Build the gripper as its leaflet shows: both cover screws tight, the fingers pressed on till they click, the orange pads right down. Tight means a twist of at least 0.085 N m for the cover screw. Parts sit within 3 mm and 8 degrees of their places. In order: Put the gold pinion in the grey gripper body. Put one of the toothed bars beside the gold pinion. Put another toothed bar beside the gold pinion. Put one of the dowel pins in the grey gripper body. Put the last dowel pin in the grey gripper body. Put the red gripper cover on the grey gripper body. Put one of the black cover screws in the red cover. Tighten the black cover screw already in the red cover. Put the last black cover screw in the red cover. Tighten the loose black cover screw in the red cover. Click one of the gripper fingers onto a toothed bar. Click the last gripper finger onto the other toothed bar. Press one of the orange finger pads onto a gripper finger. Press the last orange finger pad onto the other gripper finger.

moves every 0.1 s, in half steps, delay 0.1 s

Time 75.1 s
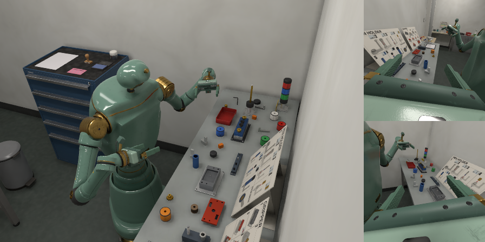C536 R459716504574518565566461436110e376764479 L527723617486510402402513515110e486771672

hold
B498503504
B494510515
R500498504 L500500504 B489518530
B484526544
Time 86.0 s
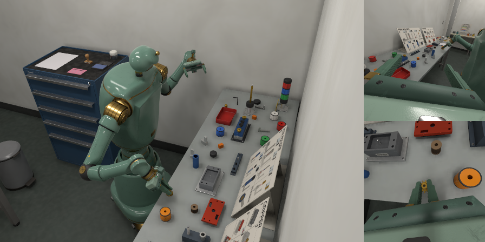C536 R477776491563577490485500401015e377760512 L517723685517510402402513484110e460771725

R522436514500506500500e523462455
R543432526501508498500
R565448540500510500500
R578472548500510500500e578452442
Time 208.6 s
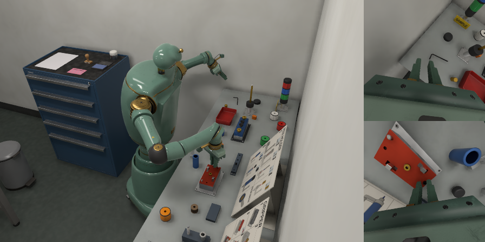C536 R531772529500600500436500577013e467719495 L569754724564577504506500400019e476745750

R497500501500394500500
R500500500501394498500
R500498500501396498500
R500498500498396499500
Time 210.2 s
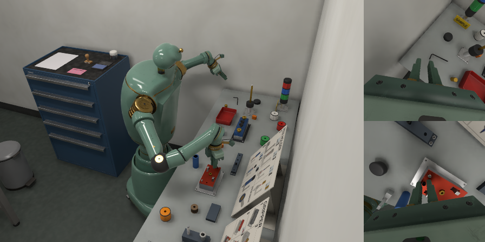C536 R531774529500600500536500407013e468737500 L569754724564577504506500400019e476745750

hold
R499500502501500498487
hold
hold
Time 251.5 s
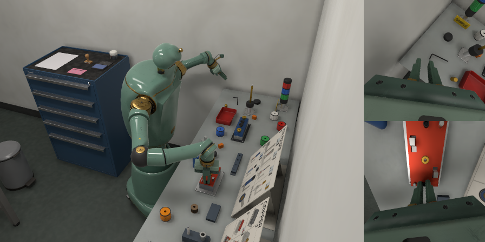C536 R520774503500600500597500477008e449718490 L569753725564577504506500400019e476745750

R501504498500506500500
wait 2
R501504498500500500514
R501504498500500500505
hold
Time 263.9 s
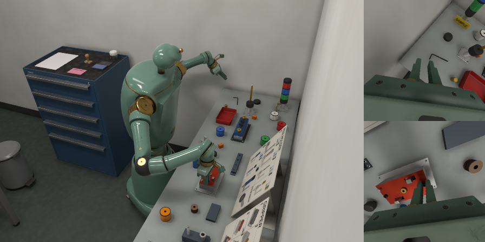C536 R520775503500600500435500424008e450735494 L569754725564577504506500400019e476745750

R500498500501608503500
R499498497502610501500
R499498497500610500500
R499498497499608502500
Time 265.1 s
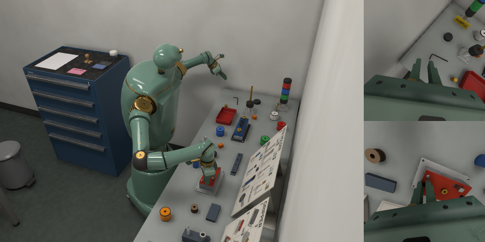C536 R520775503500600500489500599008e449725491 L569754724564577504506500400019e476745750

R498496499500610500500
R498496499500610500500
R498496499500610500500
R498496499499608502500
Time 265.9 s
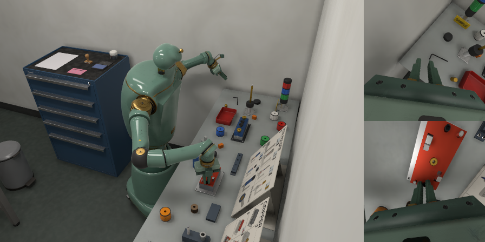C536 R520775503500600500600500507008e449720491 L569753724564577504506500400019e476745750

R501496498500564500500
R501496498500524500500
hold
hold
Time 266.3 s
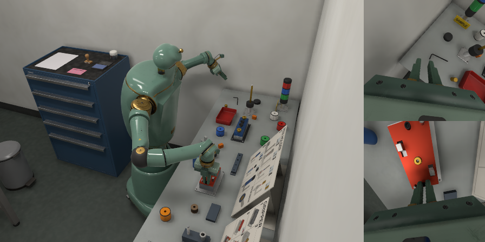C536 R520775503500600500592500460008e449719490 L569754724564577504506500400019e476745750

R501496498498498499514
R501496498498498499505
hold
R499492502
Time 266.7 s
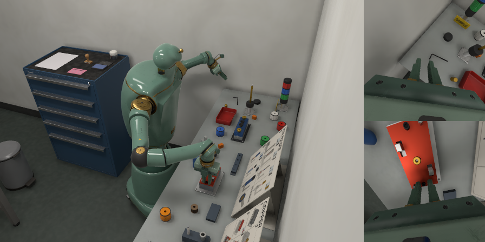C536 R520774502500600500592500460013e449719490 L569754724564577504506500400019e476745750

R499486502500492500500
R499488502500456500500
R497496501500414500500
R497500501500394500500
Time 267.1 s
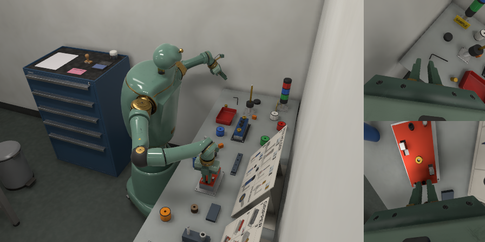C536 R520772503500600500598500481013e449719490 L569754724564577504506500400019e476745750

R500500500500390500500
R500498500500390500500
R500498500500390500500
R499500502500390500500e501518503
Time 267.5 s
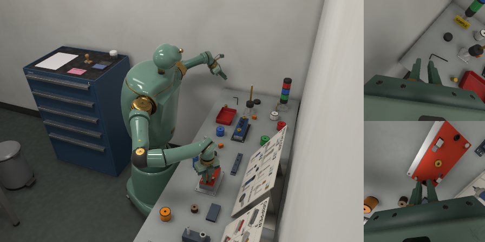C536 R520772502500600500582500557013e449721491 L569754724564577504506500400019e476745750

R499500502500392500500
R500500500500392500500
R498500499500390500500
R498500499500390500500
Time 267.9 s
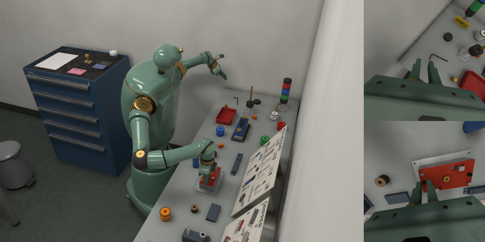C536 R520772503500600500525500597013e449724491 L569754724564577504506500400019e476745750

R500500500500390500500
R500498500498390499500
R499498502499392497500
R497500501501392498500
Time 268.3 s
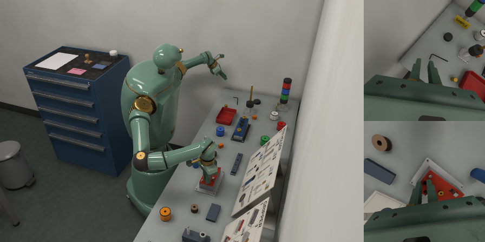C536 R520772503500600500439500579013e449727492 L569754724564577504506500400019e476745750

R500500500500390500500
R500500500500390500500e503522507
R500500500498390499500
R499500502498392499500
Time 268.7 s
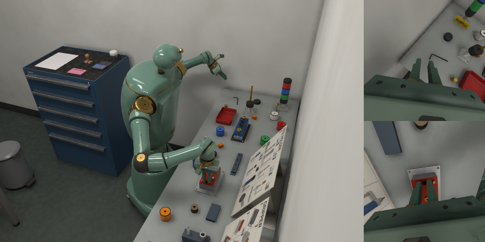C536 R520772503500600500402500520013e450730492 L569754724564577504506500400019e476745750

R499500502500390500500
R500498500500390500500
R498500499501392498500e504526509
R498500499501390498500
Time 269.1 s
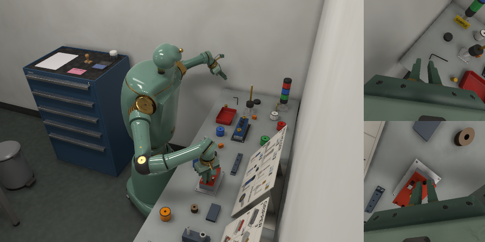C536 R520772503500600500417500443013e451734494 L569754724564577504506500400019e476745750

R499500502500390500500
R500498500498392499500
R500500500499398497500e504514505
R498508499500436500500
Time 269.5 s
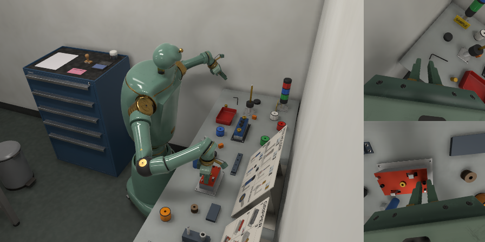C536 R520772503500600500484500401013e452739496 L569754724564577504506500400019e476745750

R498514499500476500500
R500512500
hold
hold
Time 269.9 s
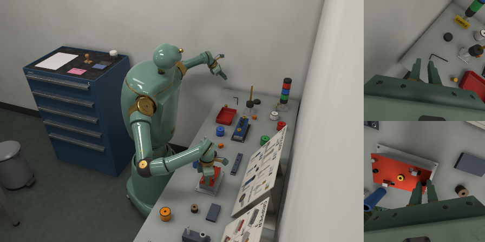C536 R520775502500600500513500401013e451741497 L569753724564577504506500400019e476745750

R499500502500500500486
hold
hold
hold
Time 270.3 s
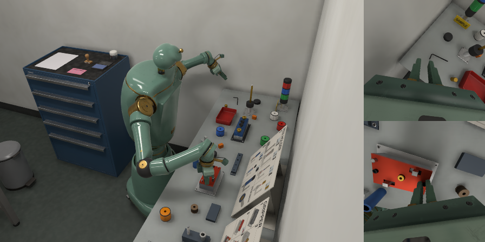C536 R520775503500600500513500401008e451741497 L569754724564577504506500400019e476745750

R500500500500508500500
R500500500500546500500
R500500500500586500500
R500500500501604503500
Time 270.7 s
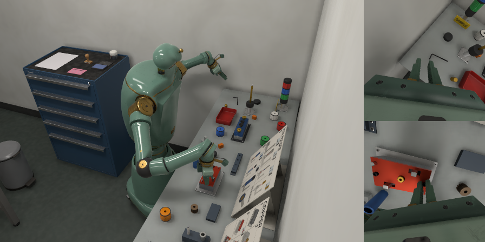C536 R520775503501600500490500401008e451739495 L569753724564577504506500400019e476745750

R500498500501608503500
R500498500500608500500
R501498498500610500500e496484495
R499498497500610500500
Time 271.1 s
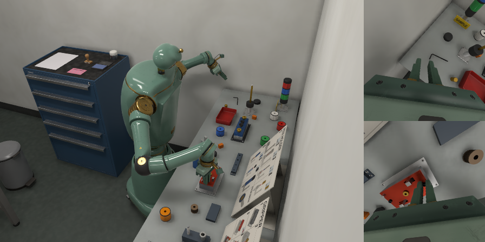C536 R520775503500600500429500430008e450734494 L569754724564577504506500400019e476745750

R499498497500610500500
R499498497499608502500
R499498497499610502500
R499498497500610500500
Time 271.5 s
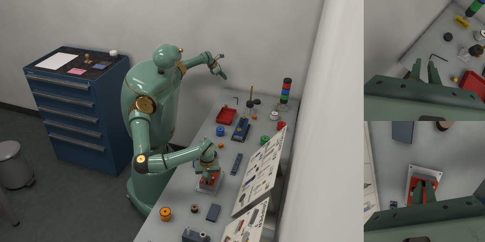C536 R520775503500600500401500513008e449730493 L569754724564577504506500400019e476745750

R499498497500608500500
R499498497499608502500
R499498497499610502500
R499498497500610500500
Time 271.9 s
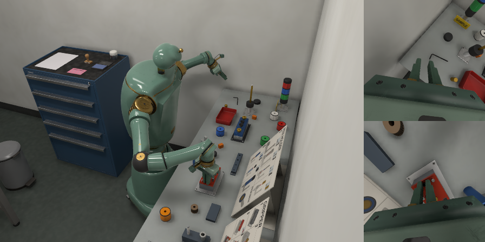C536 R520775503500600500433500574008e449727492 L569754724564577504506500400019e476745750

R499498497500610500500
R499498497500610500500
R498498499500610500500
R498498499500608500500
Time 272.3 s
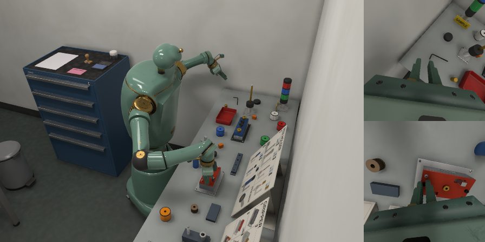C536 R520775503500600500507500600008e449724491 L569754724564577504506500400019e476745750

R498498499500608500500
R498498499502610501500
R498498499502610501500
R500498500500608500500
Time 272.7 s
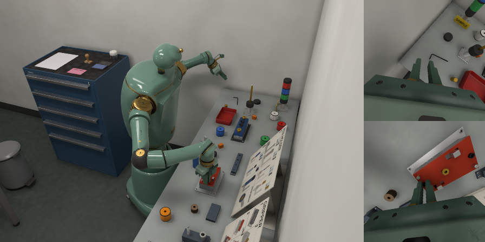C536 R520775503500600500577500564008e449722491 L569754724564577504506500400019e476745750

R500498500500608500500
R500498500500610500500
R500498500500602500500
R500498500500564500500
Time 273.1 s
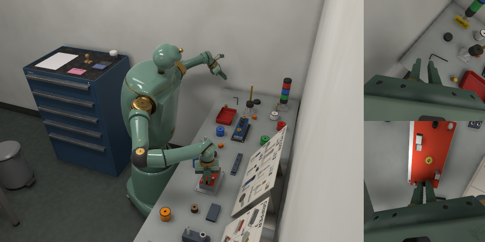C536 R520775503500600500598500479008e449719490 L569754724564577504506500400019e476745750

R500498500500524500500
hold
hold
R500498500500500500514
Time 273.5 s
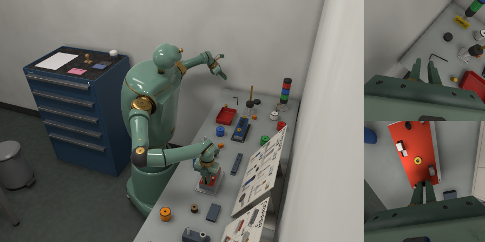C536 R520775503500600500592500461008e449719490 L569754724564577504506500400019e476745750

R500498500500500500505
R500498500
R499490502
R500484500500492500500
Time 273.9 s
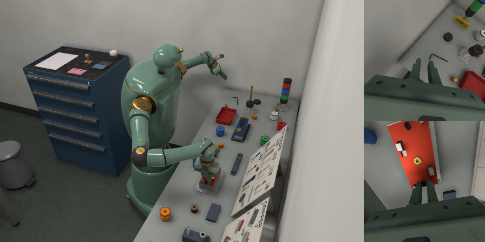C536 R520774503500600500592500461013e449719490 L569754724564577504506500400019e476745750

R500488500500454500500
R498494499500414500500
R497498501500396500500
R499500502500392500500
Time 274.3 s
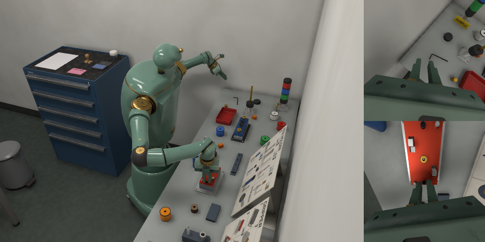C536 R520772502500600500600500502013e449720491 L569754724564577504506500400019e476745750

R500500500500390500500
R500500500500390500500
R500500500500390500500
R500500500500392500500
